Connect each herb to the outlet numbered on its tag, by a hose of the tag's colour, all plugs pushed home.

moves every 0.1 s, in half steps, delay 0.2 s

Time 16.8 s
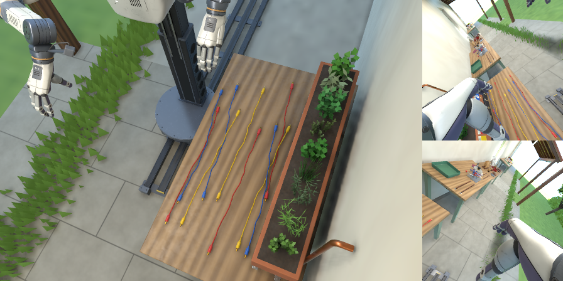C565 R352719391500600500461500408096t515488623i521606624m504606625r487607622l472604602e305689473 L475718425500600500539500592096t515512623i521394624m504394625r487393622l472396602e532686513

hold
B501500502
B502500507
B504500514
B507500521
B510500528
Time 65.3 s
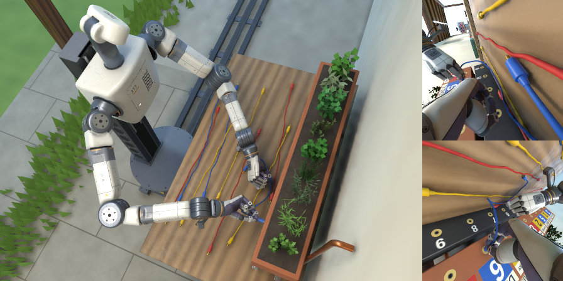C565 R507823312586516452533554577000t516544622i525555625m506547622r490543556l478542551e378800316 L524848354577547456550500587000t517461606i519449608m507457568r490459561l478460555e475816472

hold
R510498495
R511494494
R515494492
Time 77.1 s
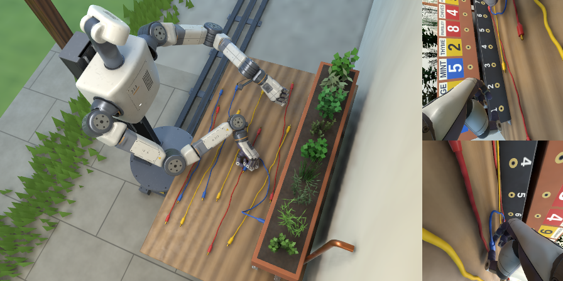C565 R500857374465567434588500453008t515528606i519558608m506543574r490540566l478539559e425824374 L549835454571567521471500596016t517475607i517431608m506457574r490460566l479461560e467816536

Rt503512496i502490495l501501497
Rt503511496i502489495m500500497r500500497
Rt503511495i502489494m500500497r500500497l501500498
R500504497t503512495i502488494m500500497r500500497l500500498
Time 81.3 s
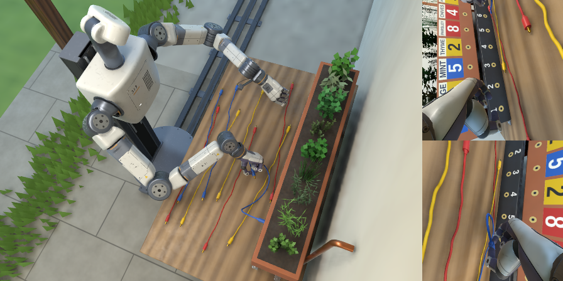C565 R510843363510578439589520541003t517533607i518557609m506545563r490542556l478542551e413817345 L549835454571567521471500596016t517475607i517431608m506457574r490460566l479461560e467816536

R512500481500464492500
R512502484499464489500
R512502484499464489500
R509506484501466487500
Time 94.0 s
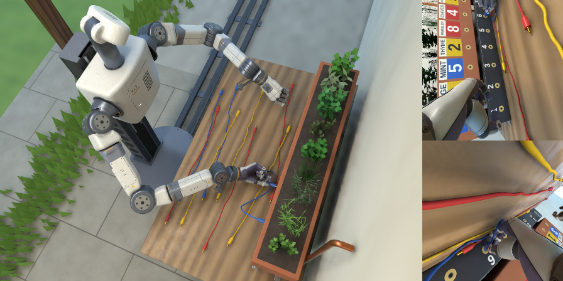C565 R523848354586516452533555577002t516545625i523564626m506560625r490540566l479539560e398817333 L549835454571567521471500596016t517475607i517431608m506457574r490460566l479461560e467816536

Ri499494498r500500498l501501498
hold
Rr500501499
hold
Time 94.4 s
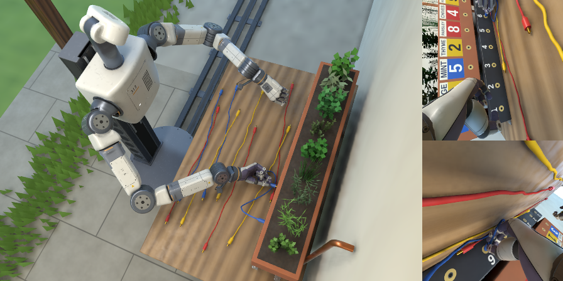C565 R523848354586516452533554577000t517545624i524563626m506555625r490541563l479540556e399817333 L549835454571567521471500596016t517475607i517431608m506457574r490460566l479461560e467816536

R511498491
R511496488
R515498486
R520498486
R526498483
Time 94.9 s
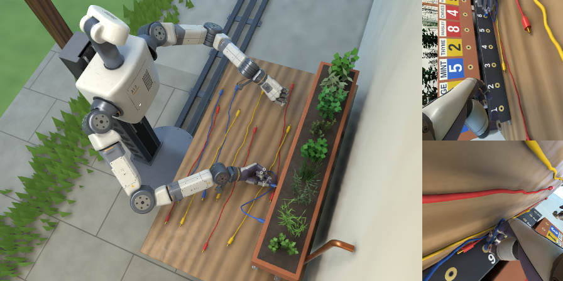C565 R523848354586516452533554577000t517546624i524563626m506555625r490541562l479540556e399817333 L549835454571567521471500596016t517475607i517431608m506457574r490460566l479461560e467816536

R530500481
R530500479
R530500476
R529498480
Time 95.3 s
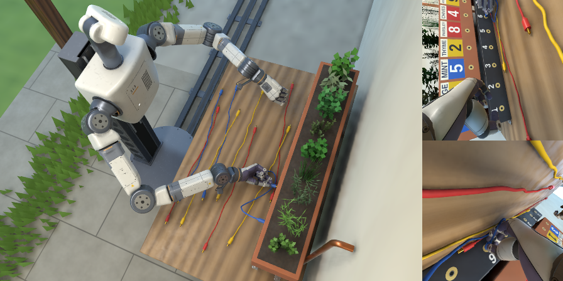C565 R524848353586517453532554578000t516546624i525564626m506555624r490541562l479540556e400816333 L548834455571567521471500596016t517475607i517431608m506457574r490460566l479461560e467816536

R526496486
R511502497t501509497i497490498m500499500r500500499l500500499
R505506497
R507504495t501512496i497489497m500499499r500500498l500500499
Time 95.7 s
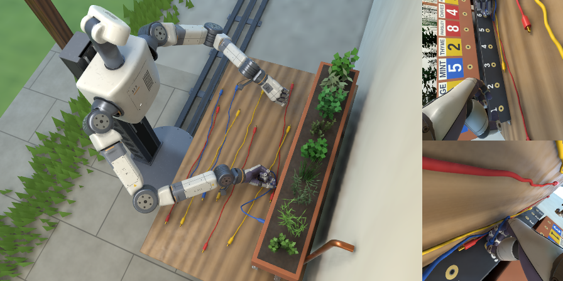C565 R527847352586516452532555577000t515544624i525566626m506553624r490541562l479540556e402814333 L549835454571567521471500596016t517475607i517431608m506457574r490460566l479461560e467816536

R505502494
Rt502515495i498488497m500498499r500501498l500500499
hold
Rt502516494m500497499l500501499
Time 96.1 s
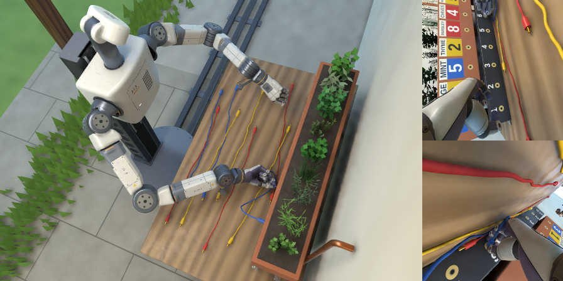C565 R527847352586516452533554577000t515545625i525565627m506553624r490542560l478540554e402815333 L549835454571567521471500596016t517475607i517431608m506457574r490460566l479461560e467816536

Rt502517493i497486496m500496498r499501499l500501499
Rt502518493l500501498
R504502496t502519492i497485495m500495497r500500498
R503502497r500500499
R501502499t502510495i497489496m500500499r500499501l501499501
Rt501494499i498496498m500508501l500500503
Rt501482500i499501499m501514502r500499506l500499504
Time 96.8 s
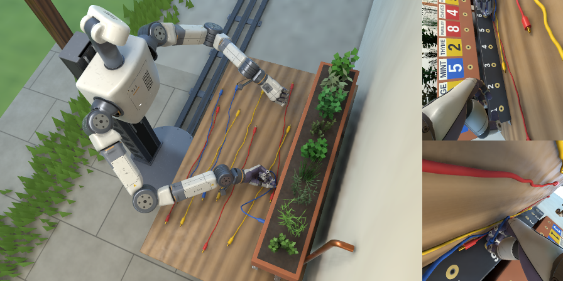C565 R527847352586516452533554577000t514545624i526565626m506553623r490542558l478541552e401815333 L549835454571567521471500596016t517475607i517431608m506457574r490460566l479461560e467816536

R500500500t501481500i498502499m501515503r500500504
Rm501514503r500500504
Rt500494500l500500502
Rt500499500m500501500r500500502
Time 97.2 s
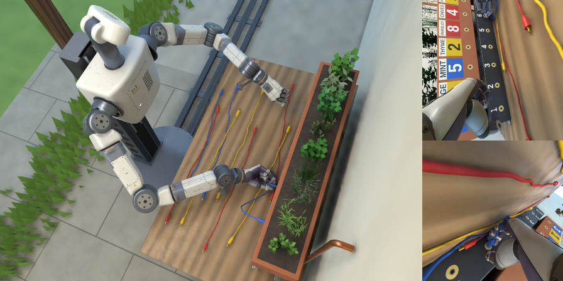C565 R527848352586516452533555577026t515527624i524568625m506568625r490541563l478540557e401815333 L549835454571567521471500596016t517475607i517431608m506457574r490460566l479461560e467816536

R497496503m500498500
R485486511r500499501l501500501
R470476519r500499501
R463468520i500498500l501499501
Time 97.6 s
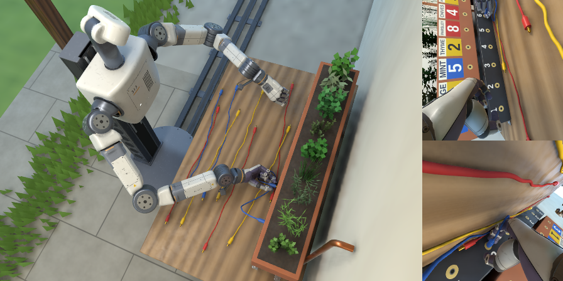C565 R526847352586516452533554577027t515526624i523569625m507568625r490541565l478540558e400815333 L549835454571567521471500596016t517475607i517431608m506457574r490460566l479461560e467816536

R470464519
R484476509i500499500
R495492503
hold
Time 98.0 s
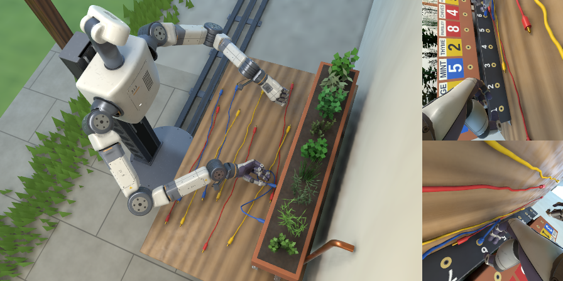C565 R520840356586516452533555577026t515526624i523567625m507568625r490540566l479539559e397815331 L549835454571567521471500596016t517475607i517431608m506457574r490460566l479461560e467816536

hold
R505508497
R511516497
R511520497
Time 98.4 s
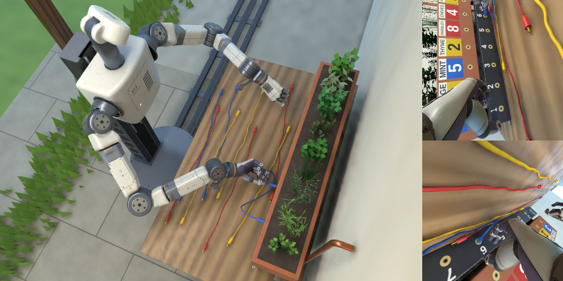C565 R520841356586516452533555577026t515526624i523567625m507568625r490540566l479539559e397815330 L549835454571567521471500596016t517475607i517431608m506457574r490460566l479461560e467816536

R507522498
R504522498
R504522498t500503500i500496500m500495500
R504520498
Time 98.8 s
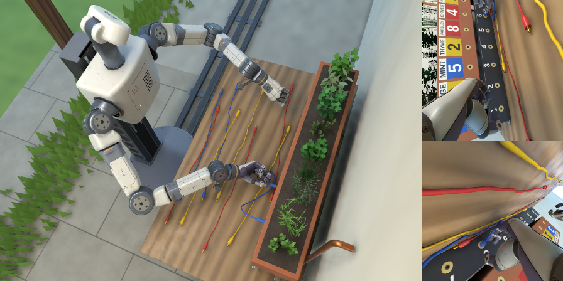C565 R522845355586516452533554577026t515526624i523567625m507568625r490540566l479539559e398816332 L549835454571567521471500596016t517475607i517431608m506457574r490460566l479461560e467816536

R504516498t500503500i500496500m500494499
Rt500503500i500496500m500494499
R500502500t499503500i500496500m500495500
R500500500t499503500i500495500m500496500
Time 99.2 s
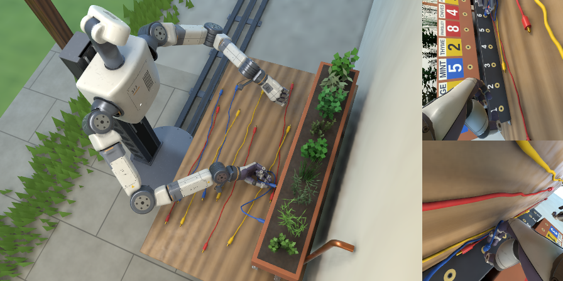C565 R522848355586516452533555577017t516530624i523562625m507561625r490540566l479539559e398817333 L549835454571567521471500596016t517475607i517431608m506457574r490460566l479461560e467816536

Rt500503500i500495500m500496500
Rt500503500i500495500m500495500
Rt500503500i500499500
Rt500503500i500501500m500495500
